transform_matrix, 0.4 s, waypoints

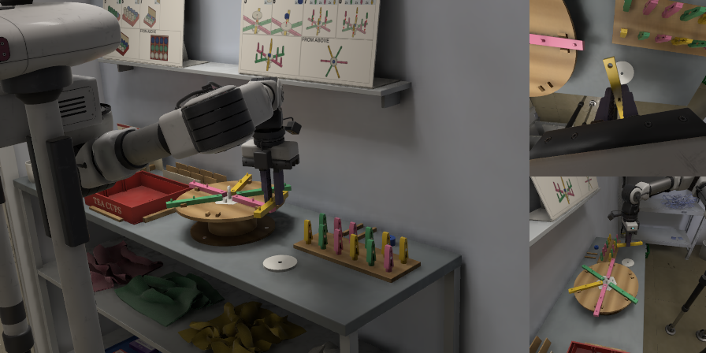R 595 -132 148, 1 -1 -100, 32 -95 1, 15. Base. Camera -351 -1126 642, 65 70 -31, 71 -70 -7
matrix: 0.946 0.325 0.007 0.595 0.325 -0.946 -0.005 -0.132 0.005 0.007 -1.000 0.148; gripper: 0.015
base: 0.000 0.000 0.000

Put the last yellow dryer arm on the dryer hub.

matrix: 0.883 0.469 0.005 0.596 0.469 -0.883 0.003 0.011 0.006 0.000 -1.000 0.139; gripper: 0.000
